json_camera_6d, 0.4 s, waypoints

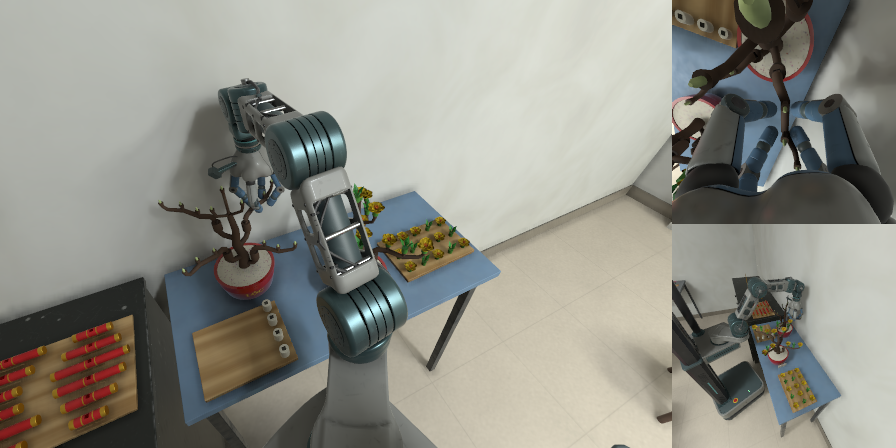R -200 -62 856, 0 72 69, -1 -69 72, 33, tips 0 -26 157, 26 0 157, 0 26 157, -25 0 157. Base. Head -45 44. Camera 789, 0 -72 -69
{"arm": {"position": [-0.200, -0.062, 0.856], "rotation": [-1.000, 0.005, -0.008, -0.009, -0.693, 0.721], "gripper": 0.033, "thumb": [0.000, -0.026, 0.157], "index": [0.026, 0.000, 0.157], "middle": [0.000, 0.026, 0.157], "ring": [-0.025, 0.000, 0.157]}, "base": [0.000, 0.000, 0.000], "head": [-0.787, 0.767]}

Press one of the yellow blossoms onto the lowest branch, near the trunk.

{"arm": {"position": [-0.188, -0.104, 0.822], "rotation": [-0.998, -0.031, -0.063, -0.017, -0.768, 0.640], "gripper": 0.032, "thumb": [0.000, -0.025, 0.157], "index": [0.026, 0.000, 0.157], "middle": [0.000, 0.026, 0.157], "ring": [-0.026, 0.000, 0.157]}, "base": [0.000, 0.000, 0.000], "head": [-0.787, 0.767]}
